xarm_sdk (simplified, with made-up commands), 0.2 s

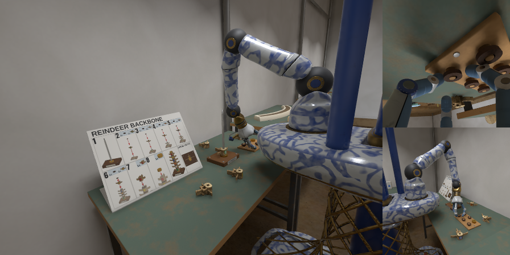R 345 -81 791, -21 -47 -86, 40 -84 37, 43, tips 0 -12 147, 35 21 147, -31 18 147. Base. Camera -177 741 1168, 78 -57 -26, -61 -79 -8
arm.set_servo_cartesian([345.2, -81.3, 790.6, 156.8, 21.3, 16.8])
arm.set_gripper_position(259)
arm.move_thumb(0.0, -11.9, 147.0)
arm.move_index(35.3, 20.5, 146.8)
arm.move_middle(-31.1, 18.3, 146.8)
base.move(0.0, 0.0, 0.0)

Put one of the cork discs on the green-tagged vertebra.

arm.set_servo_cartesian([345.2, -81.3, 790.6, 156.9, 21.3, 16.9])
arm.set_gripper_position(233)
arm.move_thumb(0.0, -11.5, 147.0)
arm.move_index(29.8, 17.0, 147.8)
arm.move_middle(-30.9, 18.3, 146.8)
base.move(-0.1, 0.1, 0.0)
